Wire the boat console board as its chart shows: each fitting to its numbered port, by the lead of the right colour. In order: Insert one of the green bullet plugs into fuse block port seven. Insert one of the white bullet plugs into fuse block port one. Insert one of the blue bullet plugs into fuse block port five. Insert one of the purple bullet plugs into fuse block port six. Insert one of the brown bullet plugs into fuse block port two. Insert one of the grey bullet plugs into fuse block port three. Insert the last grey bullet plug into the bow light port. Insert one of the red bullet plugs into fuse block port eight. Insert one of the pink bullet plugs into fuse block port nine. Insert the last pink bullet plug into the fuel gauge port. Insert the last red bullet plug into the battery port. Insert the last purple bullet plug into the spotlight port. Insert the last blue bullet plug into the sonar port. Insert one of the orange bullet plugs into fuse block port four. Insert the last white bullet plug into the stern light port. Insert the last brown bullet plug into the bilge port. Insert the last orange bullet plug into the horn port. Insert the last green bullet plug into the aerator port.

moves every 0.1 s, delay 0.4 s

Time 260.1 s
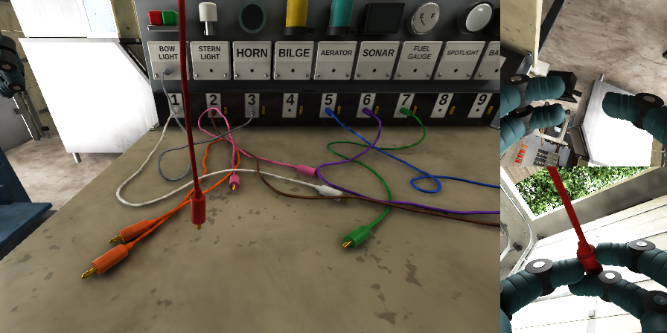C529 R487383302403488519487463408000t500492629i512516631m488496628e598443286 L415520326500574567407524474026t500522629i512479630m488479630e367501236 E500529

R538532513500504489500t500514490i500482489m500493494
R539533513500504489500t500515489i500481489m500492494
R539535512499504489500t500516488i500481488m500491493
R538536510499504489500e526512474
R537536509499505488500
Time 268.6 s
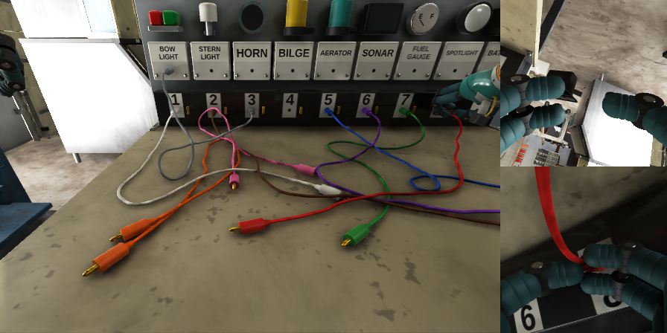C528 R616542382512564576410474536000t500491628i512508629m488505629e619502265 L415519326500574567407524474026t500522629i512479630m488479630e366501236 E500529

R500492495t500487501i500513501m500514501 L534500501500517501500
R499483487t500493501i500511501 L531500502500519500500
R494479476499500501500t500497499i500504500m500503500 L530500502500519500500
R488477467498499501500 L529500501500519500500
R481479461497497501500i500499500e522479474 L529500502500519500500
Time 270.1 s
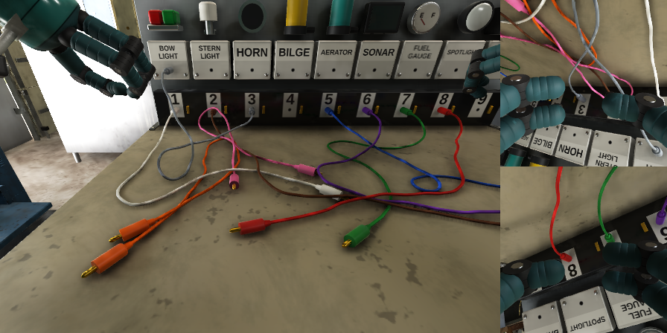C529 R595524341504571570408476529026t500478629i512521631m488521631e636483241 L462519328550574545419521555026t500522629i512479630m488479630e378504258 E500529

L530500503501519500500
R500500500 L530500503501519501500
L530500502501519501500
L531500502501519500500
L531500502501518500500
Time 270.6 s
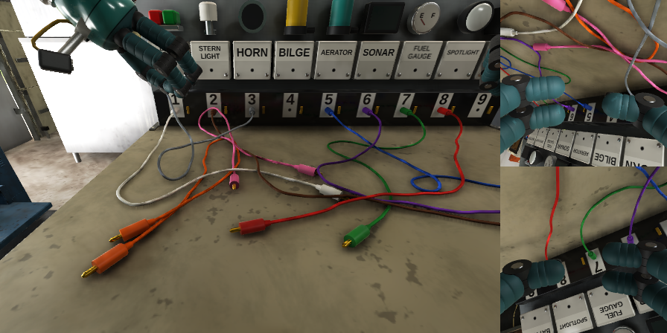C529 R585520326500574567407476527026t500478629i512521631m488521631e639473235 L479519329562574525444520580026t500522629i512479630m488479630e388505270 E500529

L530500503501518500500
L530501503500519500500
L530501503500519500500
L531501503501518500500
L531503502501518500500
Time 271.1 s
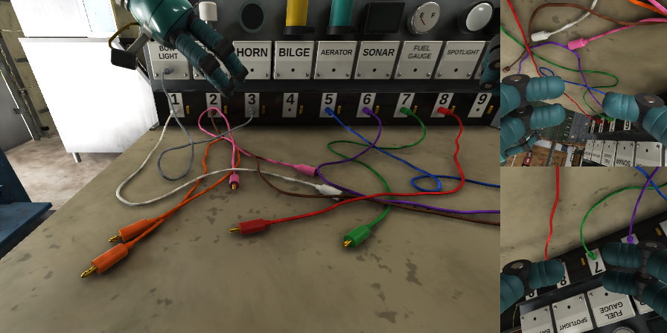C529 R585520326500574567407476527026t500478629i512521631m488521631e639473235 L495519330567574503475518595026t500522629i512479630m488479630e402504282 E500529

L530506502501518499500
L528516502501518500500
L524527502501517500500
L516537502501512500500
L507542501501505500500
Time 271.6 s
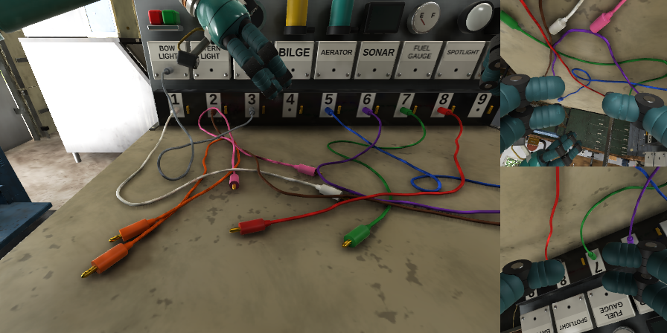C529 R585520326500574567407476527026t500478629i512521631m488521631e639473235 L510520331565574482506518598026t500522629i512479630m488479630e422500292 E500529

L501538500501501500500
L499527500
L499514500
R500500500 L500505500
hold
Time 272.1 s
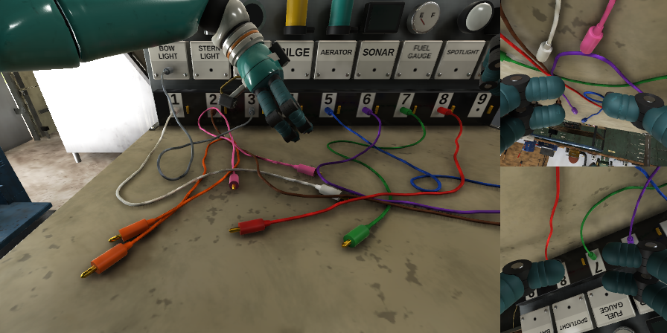C529 R585520326500574567407476527026t500478629i512521631m488521631e639473235 L521538331559574467531517593026t500522629i512479630m488479630e439501293 E500529

hold
L505508497500501500500
L510517495500502500500
L509519495
L505516498
L501509499
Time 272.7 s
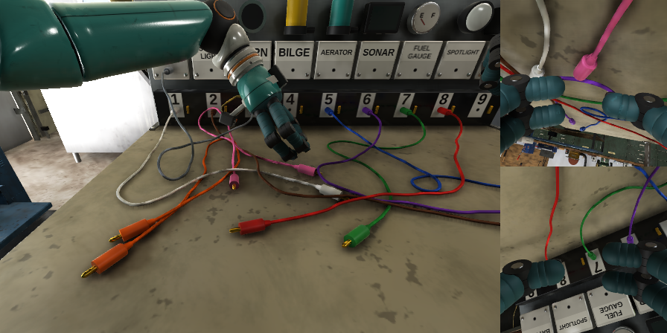C529 R585520326500574567407476527026t500478629i512521631m488521631e639473235 L521543332559574467531517594026t500522629i512479630m488479630e440504292 E500529

L500503500
hold
Lt500496500i500503501m500504500
Li500504501m500505500
Lt500496500
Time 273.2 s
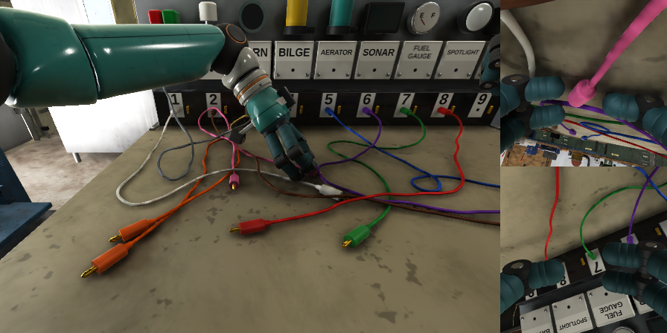C529 R585520326500574567407476527026t500478629i512521631m488521631e639473235 L524551330559574466533517593026t500522629i512479630m488479630e444507291 E500529

Lt500497500i500504501m500505500
Lt500497500i500505500m500505500
Lt500497500m500505500
Lt500497500m500505500
Lt500497500i500505501m500505500
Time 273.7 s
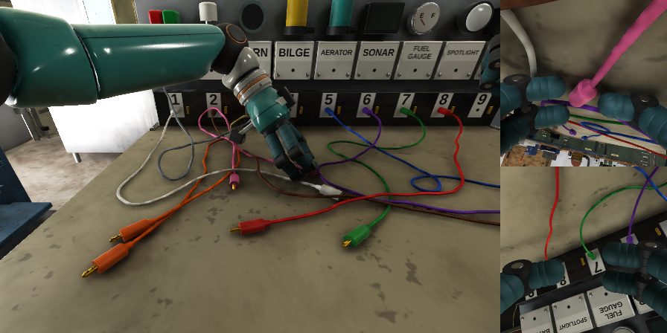C529 R585520326500574567407476527026t500478629i512521631m488521631e639473235 L524551330558574466533517593020t500518629i512480630m488483630e444506291 E500529

Lt500497500m500505500
Lt500496500i500504501m500505501
Lt500502499i500505500m500505500
hold
Lt500503500i500505500
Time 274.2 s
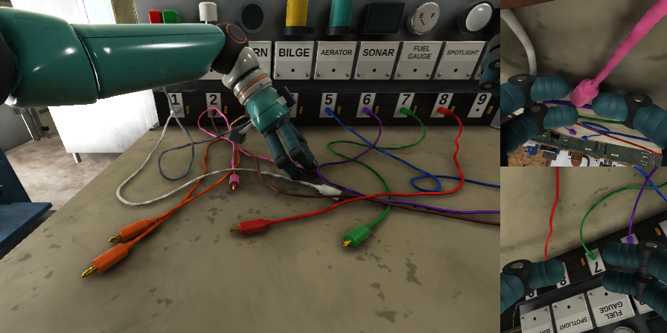C529 R585520326500574567407476527026t500478629i512521631m488521631e639473235 L524550330558574466533517593011t500514630i512483630m488490630e444506291 E500529

Li500505500
hold
Li500505500
L499503501t500495498i500502499m500502499
Lt500489494i500507497m500507496
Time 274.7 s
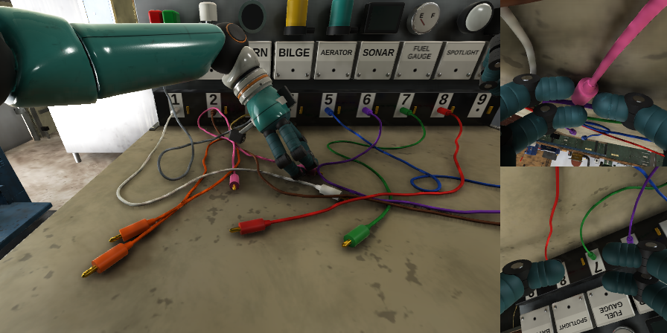C529 R585520326500574567407476527026t500478629i512521631m488521631e639473235 L524550330558574466533517593007t500515629i512485630m488495630e444506291 E500529

Lt500483489i500512493m500512492
Lt500484489i500514492m500512492
Li500516492
Lt500484490i500517492
Lm500508495
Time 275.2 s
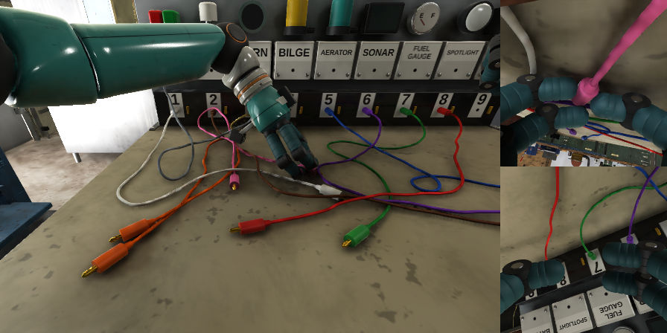C529 R585520326500574567407476527026t500478629i512521631m488521631e639473235 L524550330558574466533517593003t500512629i512487630m488498629e444507291 E500529

Li500518491
L499502499
hold
hold
L499501500
hold
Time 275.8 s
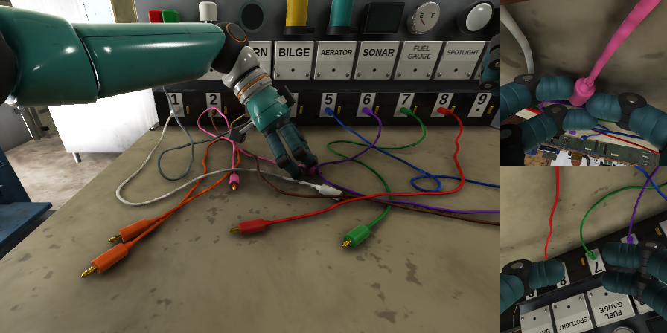C529 R585520326500574567407476527026t500478629i512521631m488521631e639473235 L524550330558574466533516593000t500510629i512486630m488503627e444506291 E500529

L499498500t500484489i500519490m500508494
L499494499
L500486500t500485490
L500479500t500489493i500517491m500505496
L500476500t500492495i500514493m500502498
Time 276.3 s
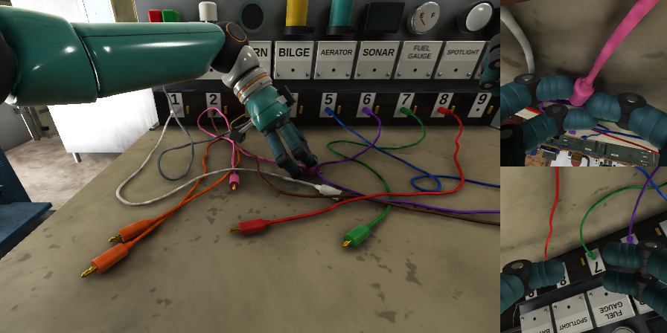C529 R585520326500574567407476527026t500478629i512521631m488521631e639473235 L524550330558574466533517593000t500510629i512486631m488504628e444506291 E500529

L500478500t500493496i500513494m500502499
L501486500
Lm500502498
L500500500
hold
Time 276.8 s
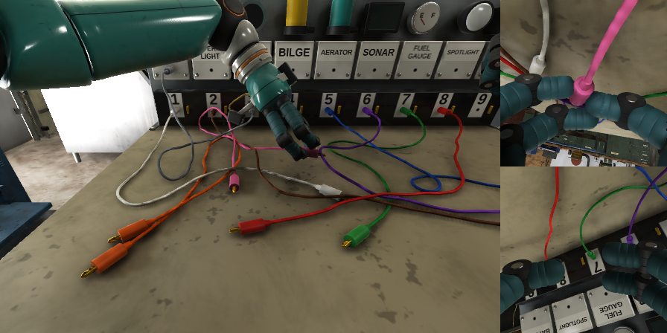C529 R585520326500574567407476527026t500478629i512521631m488521631e639473235 L524541330558574467533516593000t500510629i512486631m488504628e442504292 E500529

hold
hold
L499486500498499498500e495494503
L499471500497497496500
L498458500495494494500
L497452500493493491500
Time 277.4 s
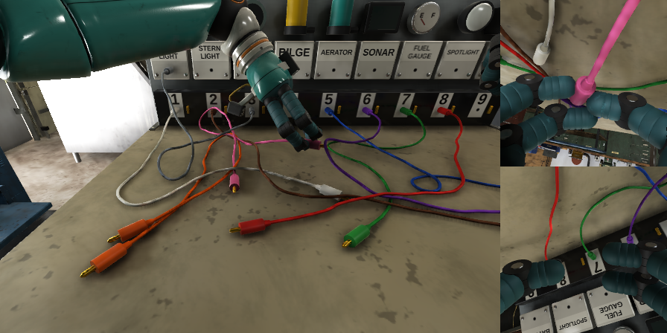C529 R585520326500574567407476527026t500478629i512521631m488521631e639473235 L524539330558574466533517593000t500511630i512487632m488503629e442503293 E500529

L496450500492493488500
L496452499492493486500t500491495i500512493
L496453499492493485500
L496455499492493485500t500492495
L496455500492493485500e488503497
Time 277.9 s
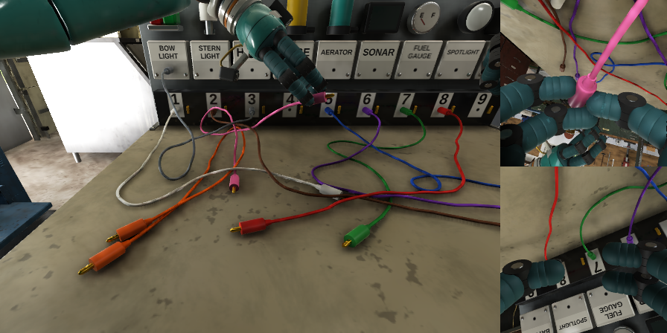C529 R585520326500574567407476527026t500478629i512521631m488521631e639473235 L523519330569564466527521594000t500511630i512487631m488503629e437500294 E500529

L495455499492493485500
L495455499493494484500
L495456499494494484500
L496455499494493484500
L496455499494493483500
